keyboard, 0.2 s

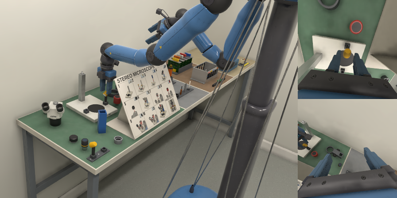R 60 487 1722, -69 64 33, 10 -38 92, 94. L -145 745 1507, 0 100 -1, 78 -1 -63, 36. Base. Camera 857, 5 46 89, 99 -11 0

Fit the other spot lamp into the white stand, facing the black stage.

L> a5 r33 s24 z8
